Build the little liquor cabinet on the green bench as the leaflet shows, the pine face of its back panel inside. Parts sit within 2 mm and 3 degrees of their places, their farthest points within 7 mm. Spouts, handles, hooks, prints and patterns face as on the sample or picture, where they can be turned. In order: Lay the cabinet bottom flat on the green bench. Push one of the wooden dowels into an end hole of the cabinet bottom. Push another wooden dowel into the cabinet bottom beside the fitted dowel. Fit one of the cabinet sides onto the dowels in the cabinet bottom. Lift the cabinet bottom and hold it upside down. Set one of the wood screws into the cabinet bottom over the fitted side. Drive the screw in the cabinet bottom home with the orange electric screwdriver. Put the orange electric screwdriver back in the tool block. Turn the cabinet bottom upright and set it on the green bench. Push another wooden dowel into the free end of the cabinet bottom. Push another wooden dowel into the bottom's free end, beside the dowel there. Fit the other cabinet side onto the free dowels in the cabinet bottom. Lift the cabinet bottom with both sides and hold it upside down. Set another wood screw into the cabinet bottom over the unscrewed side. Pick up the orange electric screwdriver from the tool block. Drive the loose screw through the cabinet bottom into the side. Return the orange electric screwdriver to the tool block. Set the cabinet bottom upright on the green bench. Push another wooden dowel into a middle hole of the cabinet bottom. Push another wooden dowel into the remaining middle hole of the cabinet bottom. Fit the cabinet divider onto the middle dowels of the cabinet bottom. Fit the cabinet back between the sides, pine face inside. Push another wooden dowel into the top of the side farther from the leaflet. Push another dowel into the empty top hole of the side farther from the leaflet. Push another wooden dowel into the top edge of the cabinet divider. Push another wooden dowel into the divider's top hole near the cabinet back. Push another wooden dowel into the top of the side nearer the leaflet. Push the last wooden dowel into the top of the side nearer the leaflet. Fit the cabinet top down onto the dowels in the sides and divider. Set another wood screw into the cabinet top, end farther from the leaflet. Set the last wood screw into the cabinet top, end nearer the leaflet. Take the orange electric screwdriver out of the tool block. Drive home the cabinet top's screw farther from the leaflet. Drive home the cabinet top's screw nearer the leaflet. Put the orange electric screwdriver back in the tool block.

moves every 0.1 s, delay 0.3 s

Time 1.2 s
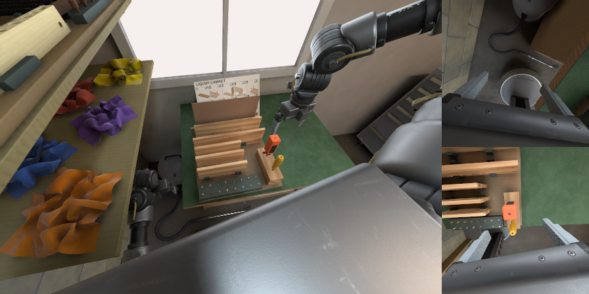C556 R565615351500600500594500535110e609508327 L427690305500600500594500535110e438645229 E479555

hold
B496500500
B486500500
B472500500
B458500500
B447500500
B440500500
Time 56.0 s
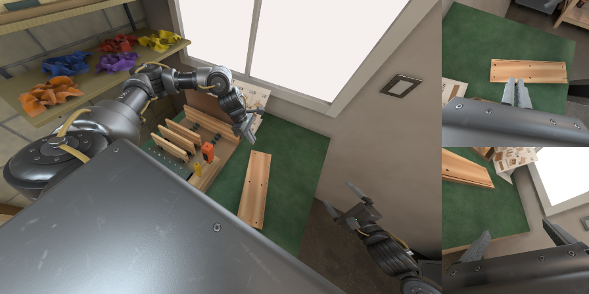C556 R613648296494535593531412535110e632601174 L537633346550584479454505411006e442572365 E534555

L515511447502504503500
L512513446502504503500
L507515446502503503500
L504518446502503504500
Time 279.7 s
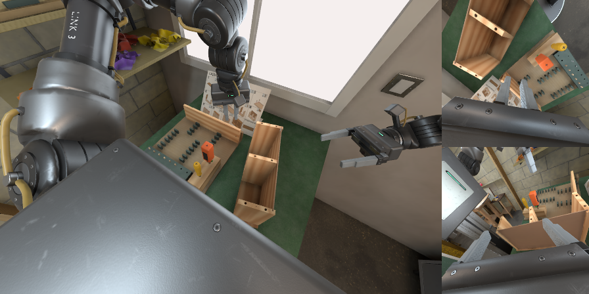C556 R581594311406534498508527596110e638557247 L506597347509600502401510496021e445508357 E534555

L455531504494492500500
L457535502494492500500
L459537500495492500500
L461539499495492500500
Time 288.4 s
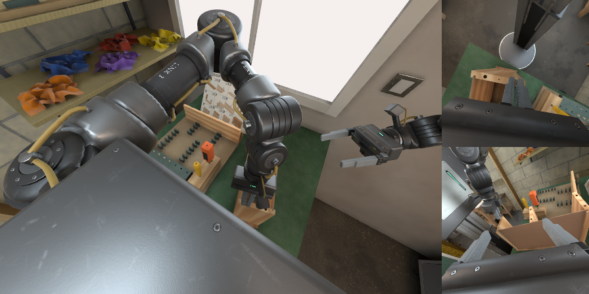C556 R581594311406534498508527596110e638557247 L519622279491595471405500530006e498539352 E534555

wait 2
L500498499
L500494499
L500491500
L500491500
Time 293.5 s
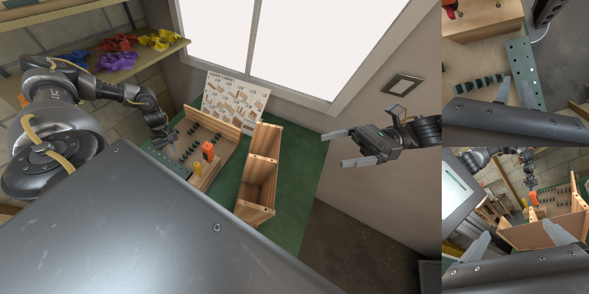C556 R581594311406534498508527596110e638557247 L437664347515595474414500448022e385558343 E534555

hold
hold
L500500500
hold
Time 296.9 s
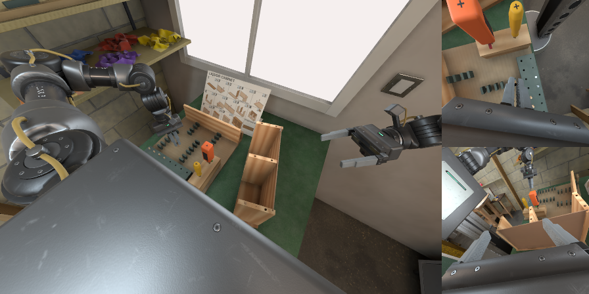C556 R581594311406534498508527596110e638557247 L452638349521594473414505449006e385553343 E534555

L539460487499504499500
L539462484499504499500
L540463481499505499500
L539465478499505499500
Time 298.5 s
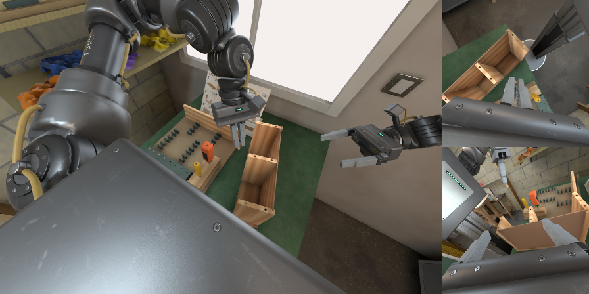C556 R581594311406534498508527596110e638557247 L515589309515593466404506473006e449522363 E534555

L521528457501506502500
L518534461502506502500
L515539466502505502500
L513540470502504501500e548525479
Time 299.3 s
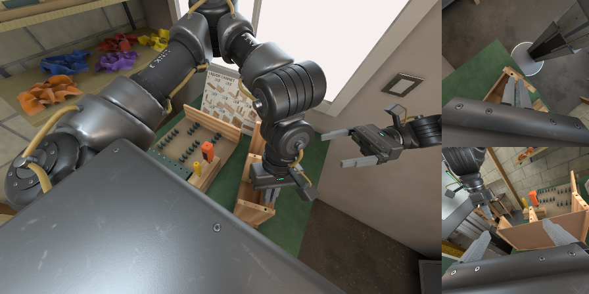C556 R581594311406534498508527596110e638557247 L533609276505595468401501488006e499530350 E534555

hold
hold
hold
L500502504
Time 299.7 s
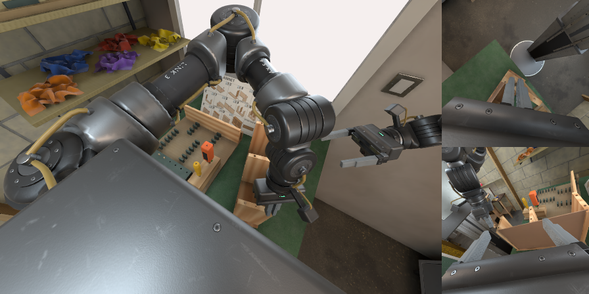C556 R581594311406534498508527596110e638557247 L535617271503595470400500491006e506536346 E534555

L499504508
L499506509
L499506506
L499505503
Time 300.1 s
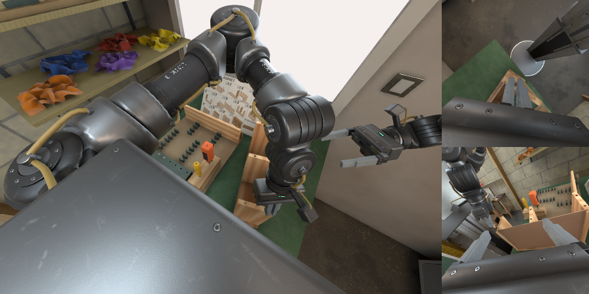C556 R581594311406534498508527596110e638557247 L535617272503595470400500491006e506536346 E534555

L500505501
L500507500
L500508499
L500506500
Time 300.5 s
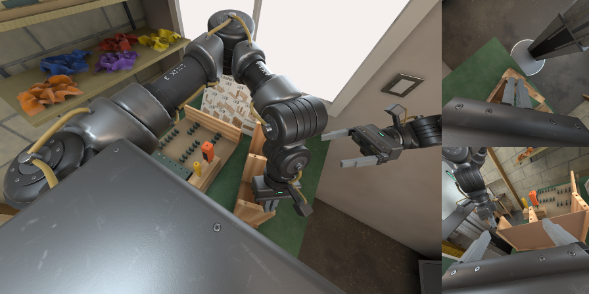C556 R581594311406534498508527596110e638557247 L535620274503595470400500491006e505538347 E534555

hold
hold
hold
L500501500500500500510
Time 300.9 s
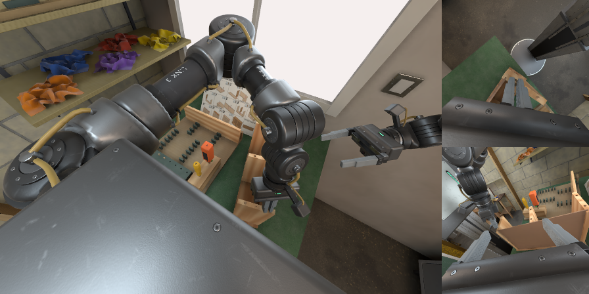C556 R581594311406534498508527596110e638557247 L535622274503595470400500491006e505540348 E534555

L500501500500500500507
hold
hold
hold
L499496500
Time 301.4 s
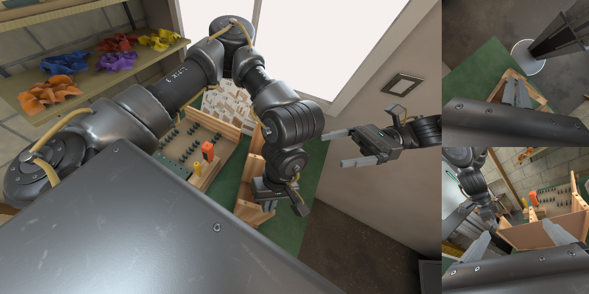C556 R581594311406534498508527596110e638557247 L535622275503595470400500491007e505540348 E534555

L499492500
L500491500
L500492499
hold
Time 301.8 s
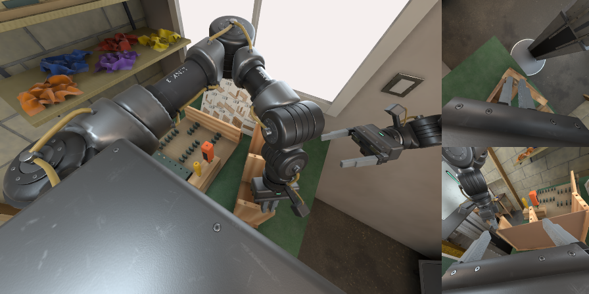C556 R581594311406534498508527596110e638557247 L535622274503595470400500491013e505540348 E534555

hold
hold
L500500500500500500487
hold
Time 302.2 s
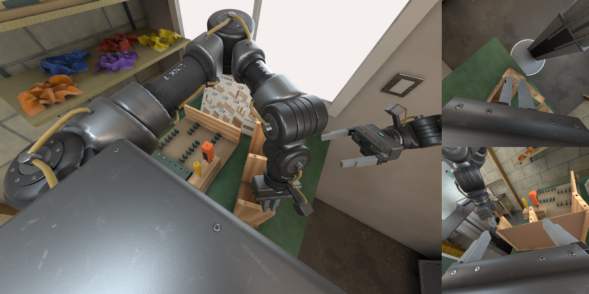C556 R581594311406534498508527596110e638557247 L535619274503595470400500491013e504537348 E534555

hold
hold
L500502501
L500506502
L500511503
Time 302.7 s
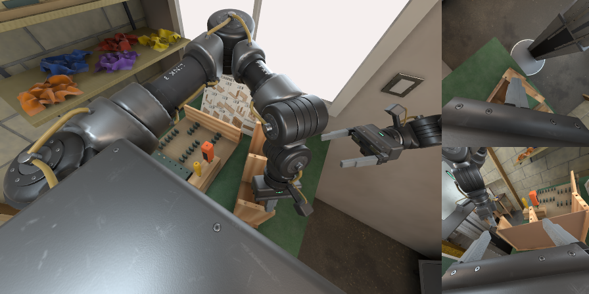C556 R581594311406534498508527596110e638557247 L535619274503595470400500491000e504538348 E534555

L500515502
L500517501
L500518501
L500510501
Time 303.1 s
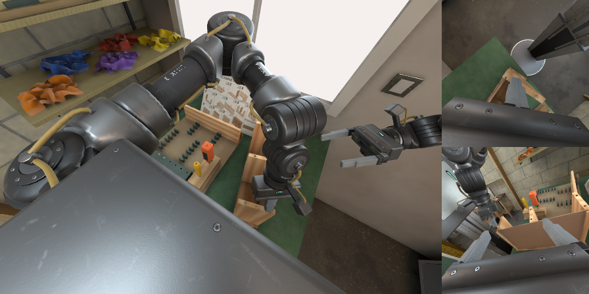C556 R581594311406534498508527596110e638557247 L535620275503595469400500491000e504539348 E534555

L499498502
L496485506500499501522
L490470514499498500500e478473510
L483465525499496499500e462468518
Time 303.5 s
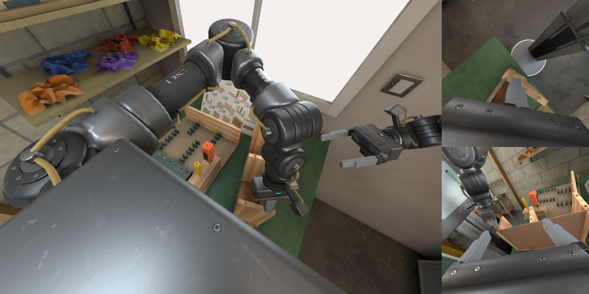C556 R581594311406535498508527596110e639557247 L535623275504595469400501491000e505542349 E534555

L476466535499495499500
L473473542498495499500
L473480546498494499500
L473487547498494500500
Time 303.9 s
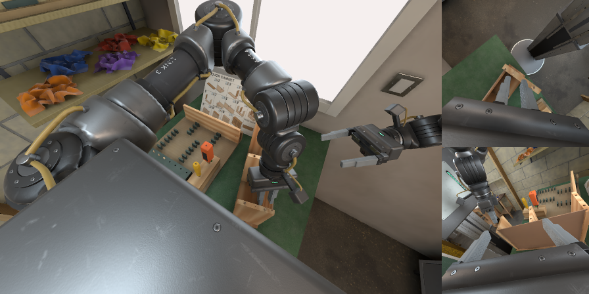C556 R581594311406534498508527596110e638557247 L531614280504595469401500488022e495533352 E534555

L471492547498494500500
L469496547499494500500
L467501546499494499500e435505505
L465506544499495499500
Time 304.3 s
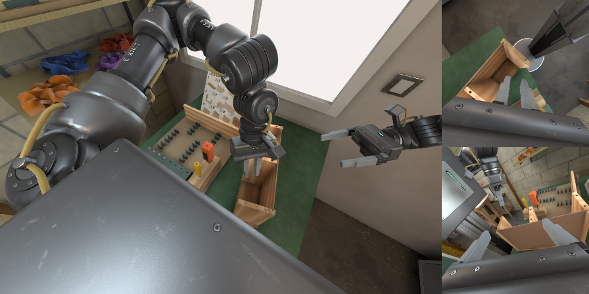C556 R581594311406534498508527596110e638557247 L521605298508594467402502480022e469528362 E534555

L463510542500495500500
L462514540500495500500
L461517538500495500500
L460520535500495500500
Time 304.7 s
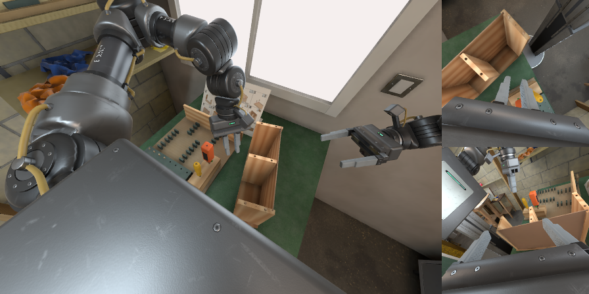C556 R581594311406534498508527596110e638557247 L507605318512593466404502472022e442531365 E534555

L459522532501495500500
L457525530501495500500e455515485
L457527526501495500500e460514483
L457529523501495501500e464516483
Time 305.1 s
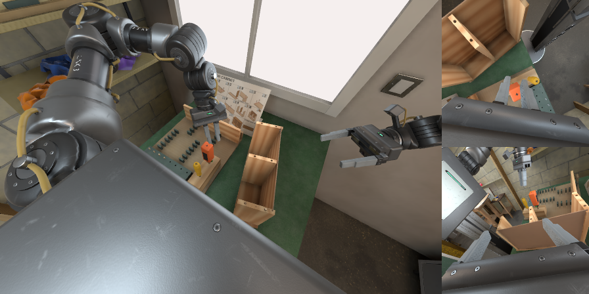C556 R581594311406534498508527596110e638557247 L491611333515593466406502465022e420538362 E534555

L457531521501495501500e465516483
L457533518501495501500e469515482
L457534515501496501500
L456537512501496501500
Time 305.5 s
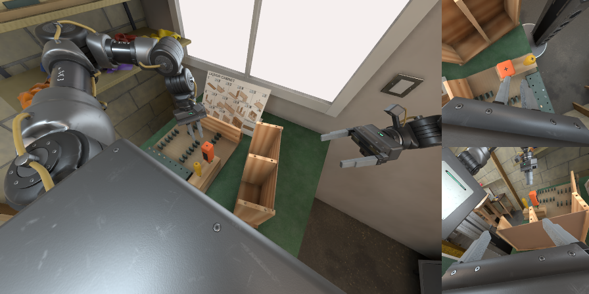C556 R581594311406534498508527596110e638557247 L474622344518593468409503458022e403545355 E534555

L457537509501496501500
L458538506502496501500
L459539503502496501500
L461540501501496501500
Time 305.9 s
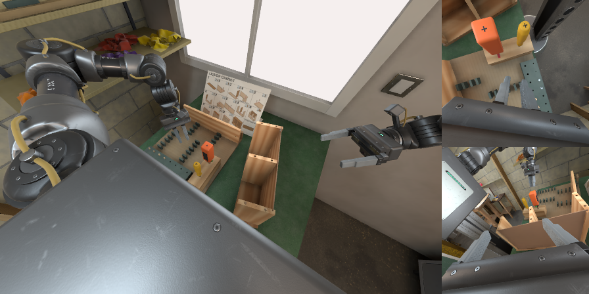C556 R581594311406534498508527596110e638557247 L456636351519593469412502453022e391551348 E534555

L461542499501496502500
L464542498501496502500
L467542497502496502500
L474536497502496502500
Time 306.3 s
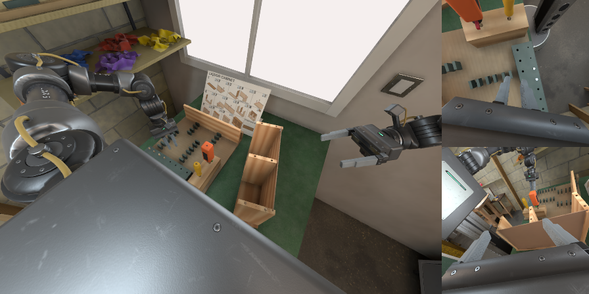C556 R581594311406534498508527596110e638557247 L439653353519594472415502448022e383555341 E534555

L482527498
L490516498
L496506499
L500501500
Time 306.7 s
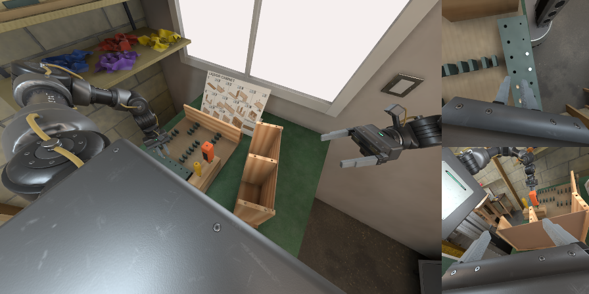C556 R581594311406534498508527596110e638557247 L425670352518595474418500443022e381559339 E534555

hold
hold
L498505503500499500500
L497511505
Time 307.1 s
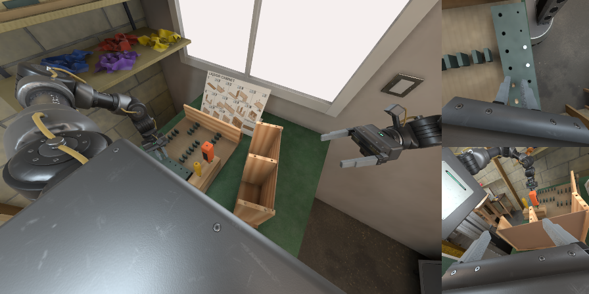C556 R581594311406534498508527596110e638557247 L423674351518595475418500443022e382561339 E534555

L497514504
L498512502
L499507501
L500502500
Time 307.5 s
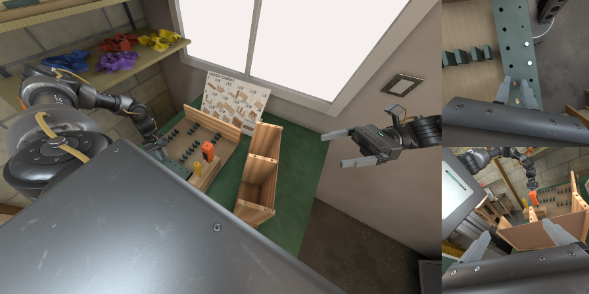C556 R581594311406534498508527596110e638557247 L422677353518595475419500442022e383562340 E534555

hold
L500499499500500501478
hold
hold
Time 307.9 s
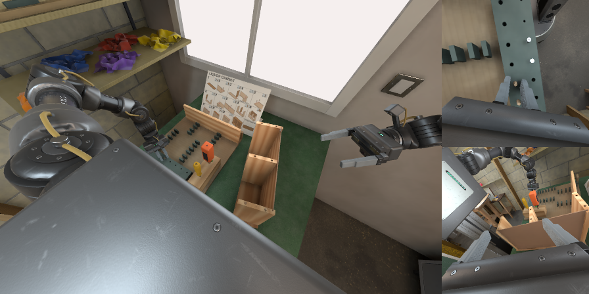C556 R581594311406534498508527596110e638557247 L422679353518595475419500442022e385563342 E534555

hold
L500499500
L500493500
L500486500
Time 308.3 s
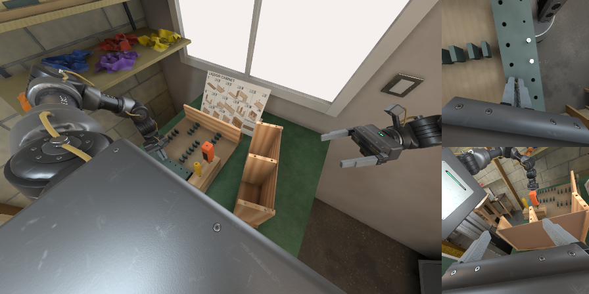C556 R581594311406534498508527596110e638557247 L422679353517595475419499442006e385563342 E534555

L500479500
L502474500
L510468501500500499500
L519463503499500498500
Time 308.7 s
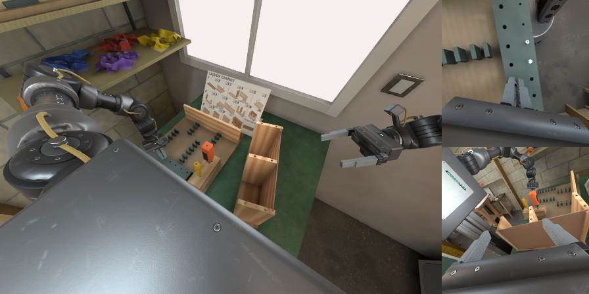C556 R581594311406534498508527596110e638557247 L422676353517595475419499442006e383562341 E534555

L528459504
L535457505498501498500
L539459505
L542461504498502498500e514491515
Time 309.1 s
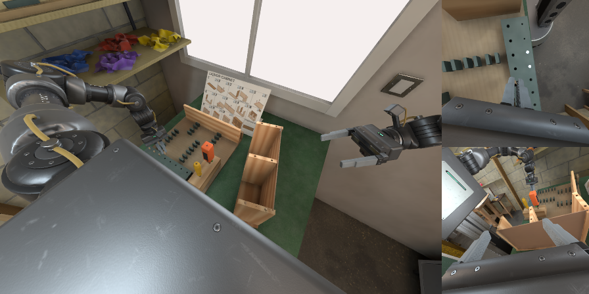C556 R581594311406534498508527596110e638557247 L427662354519595475419501442006e380558337 E534555

L544462501e518489518
L545464500499501499500
L546466497499501499500
L547468495499502499500
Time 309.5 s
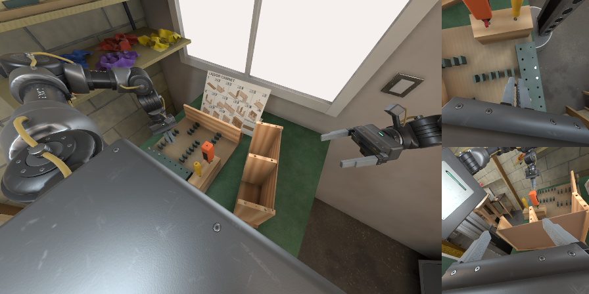C556 R581594311406534498508527596110e638557247 L443644356521594473418502443006e383554341 E534555

L549469492499502499500
L549472491499502499500
L550474488e536487520
L550476486499502500500e539485521
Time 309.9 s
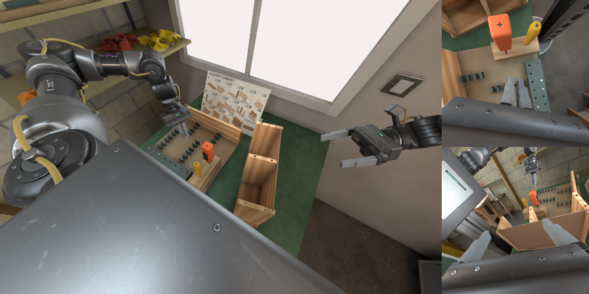C556 R581594311406534498508527596110e638557247 L462631354521594472417502445006e392550349 E534555

L550478483e542486519
L551480481500502500500e547488517
L550484479500502500500e547489515
L551486477500502500500
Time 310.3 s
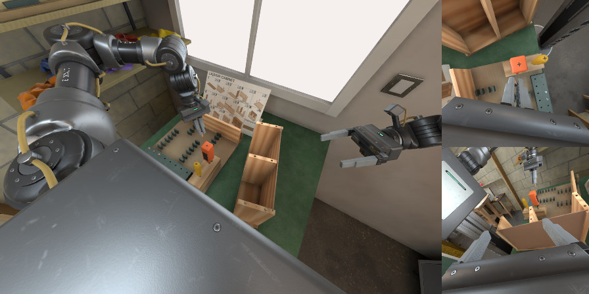C556 R581594311406534498508527596110e638557247 L482620349521593470415502447006e407545357 E534555

L550489474500502501500
L549493473501502501500
L548497472501502501500
L548501471501502501500
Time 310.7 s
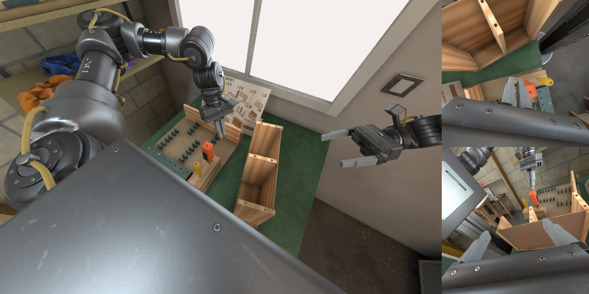C556 R581594311406534498508527596110e638557247 L503614340519593470414501449006e426540364 E534555

L545506471502502501500e560499497
L542510474502502501500e555500495
L532510481502501501500
L521508488
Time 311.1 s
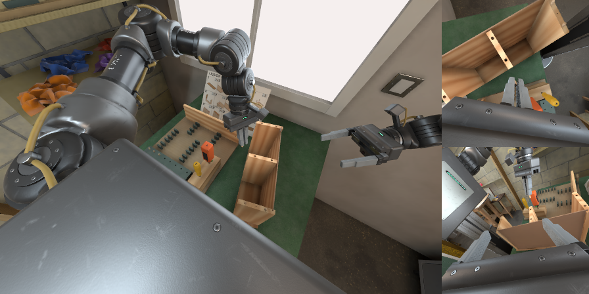C556 R581594311406534498508527596110e638557247 L523613329516594471412500452006e450539366 E534555

L509504495
L502501499
hold
hold
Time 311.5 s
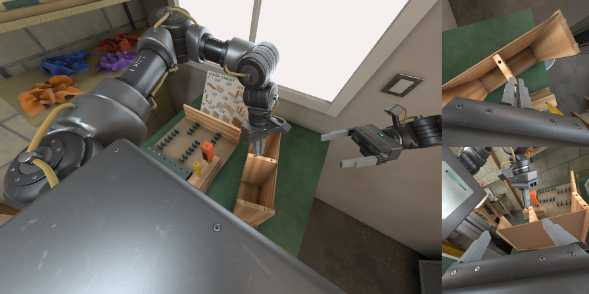C556 R581594311406534498508527596110e638557247 L535617322514595473412499453006e468539364 E534555

hold
L498503503
L495506505
L494507505
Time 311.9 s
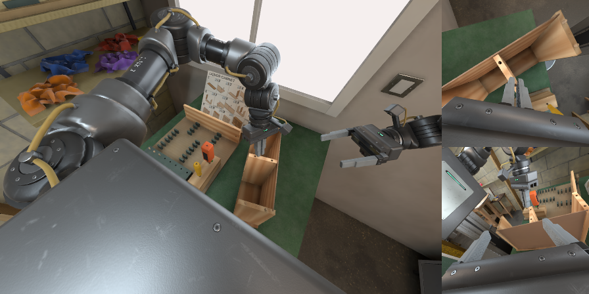C556 R581594311406534498508527596110e638557247 L535617322514595473412500453006e470540364 E534555

L496506503
L499505502
L501505500
L501507500
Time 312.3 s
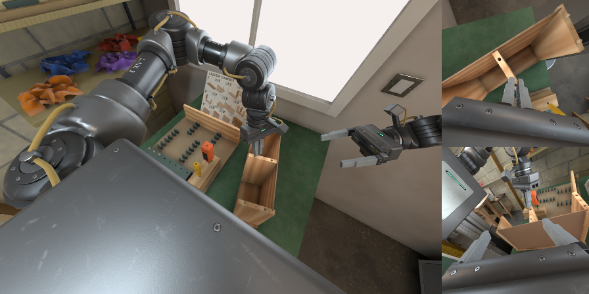C556 R581594311406534498508527596110e638557247 L533619323514595473412500453006e468541364 E534555

L500508500
L500506500
hold
hold
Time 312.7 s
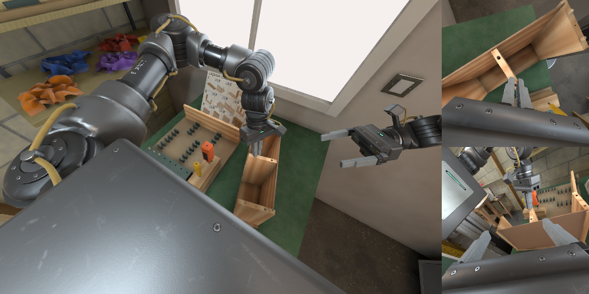C556 R581594311406534498508527596110e638557247 L533622324514595473412500453006e468543365 E534555

hold
hold
L500501500500500500510
L500501500500500500507
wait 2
L500499500
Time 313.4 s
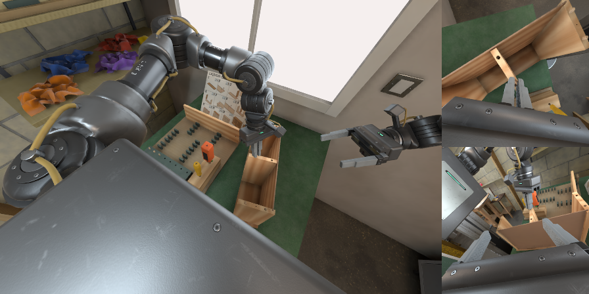C556 R581594311406534498508527596110e638557247 L533622324515595473412500453006e468544365 E534555

L500496500
L500493500
L500492499
L500493499
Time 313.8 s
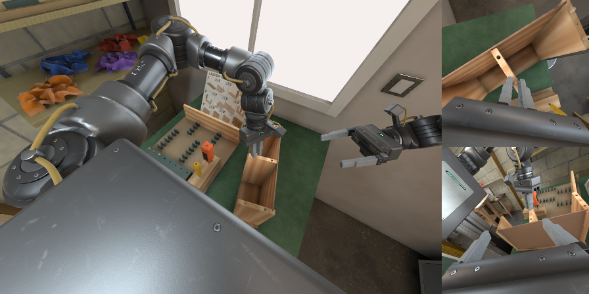C556 R581594311406534498508527596110e638557247 L533622324514595473412500453013e468544365 E534555

L500495500
hold
hold
L500500500500500500487
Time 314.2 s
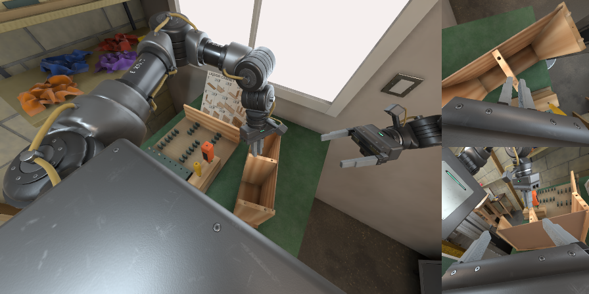C556 R581594311406534498508527596110e638557247 L533619323514595473412500453013e468542365 E534555

hold
hold
hold
L499501500
L499505501
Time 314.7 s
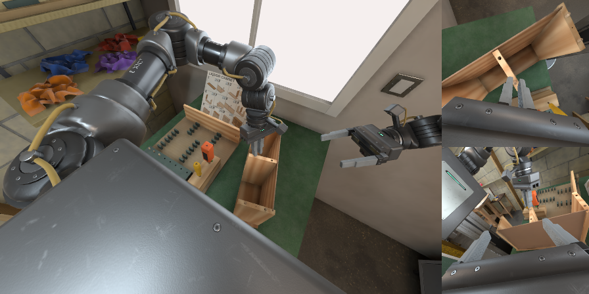C556 R581594311406534498508527596110e638557247 L534619324515595473412500453005e468542365 E534555

L498509502
L499512502
L500516501
L500517501
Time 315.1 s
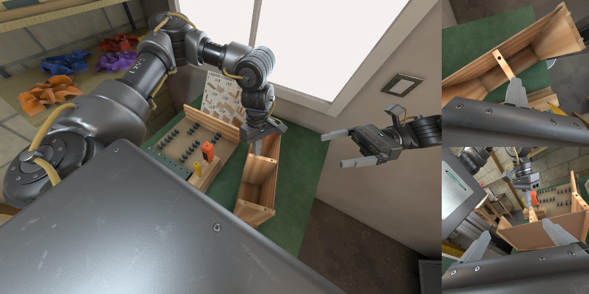C556 R581594311406534498508527596110e638557247 L533620324514595473412500453000e467542365 E534555

L500515501
L500506501
L498495501500500501522
L491485505499498501500
